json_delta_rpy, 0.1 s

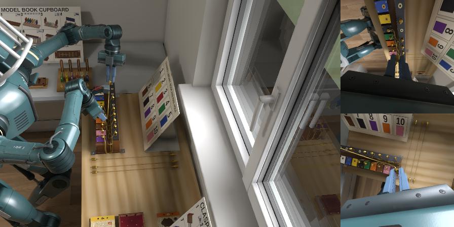R 409 35 248, 37 26 -89, 56 -83 -1, 10. L 415 269 248, -3 -37 -93, 99 -16 3, 10. Base. Camera 601 -1062 1349, 5 72 -69, 100 1 8

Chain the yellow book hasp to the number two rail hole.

{"right": {"position": {"x": 1.4, "y": 0.5, "z": -0.3}, "grip": 0.00}, "left": {"position": {"x": -2.0, "y": 2.0, "z": 0.1}, "grip": 0.00}}
